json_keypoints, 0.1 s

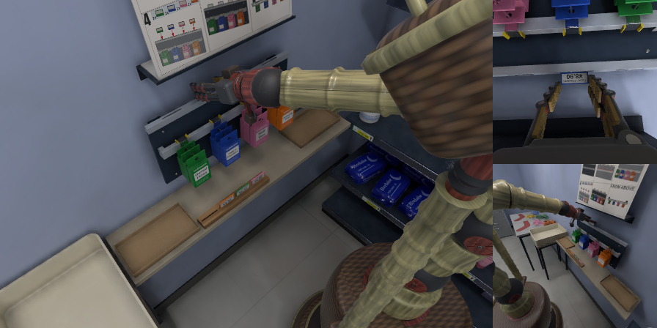R 582 371 389, 81 36 -46, -40 92 0, 59. Base. Camera -162 466 935, 62 -16 -77, -29 -96 -3
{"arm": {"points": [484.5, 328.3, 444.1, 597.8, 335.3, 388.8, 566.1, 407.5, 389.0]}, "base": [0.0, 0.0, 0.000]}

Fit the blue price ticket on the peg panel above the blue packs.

{"arm": {"points": [484.6, 328.7, 444.2, 600.2, 330.7, 389.0, 563.9, 413.0, 389.3]}, "base": [-0.1, 0.1, 0.000]}
